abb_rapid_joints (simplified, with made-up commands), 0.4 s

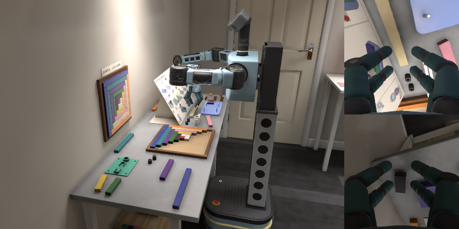R joints 86 59 -95 74 86 -75 -146, 565 -418 42, 14 -4 -99, -94 30 -14, 28, tips 19 -22 131, 19 22 131, -19 23 131, -19 -23 131. L joints 94 21 -96 120 91 -83 81, 322 3 79, 0 0 -100, -96 29 0, 28, tips 18 22 131, 19 -22 131, -19 -22 131, -19 22 131. Torso joints 628. Base. Camera 6 1586 675, 26 -89 -38, -96 -27 -1
T_ROB_R: MoveAbsJ [86.5,59.4,-94.7,74.3,85.7,-75.0,-146.5], v10, fine, tool0;
T_ROB_R: g_MoveTo 28.0;
T_ROB_R: Set_thumb [18.6,-22.1,131.0];
T_ROB_R: Set_index [18.6,22.1,130.8];
T_ROB_R: Set_middle [-18.6,22.8,130.8];
T_ROB_R: Set_ring [-18.6,-22.6,130.9];
T_ROB_L: MoveAbsJ [94.3,21.1,-96.5,119.6,91.1,-83.4,81.3], v10, fine, tool0;
T_ROB_L: g_MoveTo 28.3;
T_ROB_L: Set_thumb [18.4,22.2,131.0];
T_ROB_L: Set_index [18.6,-22.3,131.1];
T_ROB_L: Set_middle [-18.6,-22.1,131.0];
T_ROB_L: Set_ring [-18.6,22.0,130.9];
Set_torso [628.0];
Set_base [0.0,0.0,0.0];

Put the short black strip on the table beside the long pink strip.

T_ROB_R: MoveAbsJ [86.1,58.7,-94.7,73.5,85.5,-74.4,-146.4], v10, fine, tool0;
T_ROB_R: g_MoveTo 28.4;
T_ROB_R: Set_index [18.6,22.3,130.6];
T_ROB_R: Set_middle [-18.6,23.2,130.9];
T_ROB_R: Set_ring [-18.6,-22.3,130.8];
T_ROB_L: MoveAbsJ [94.3,21.1,-96.5,119.5,91.1,-83.4,81.3], v10, fine, tool0;
T_ROB_L: g_MoveTo 28.7;
T_ROB_L: Set_thumb [18.4,22.4,131.1];
T_ROB_L: Set_index [18.6,-22.1,131.2];
T_ROB_L: Set_middle [-18.6,-21.4,131.3];
T_ROB_L: Set_ring [-18.6,22.5,131.3];
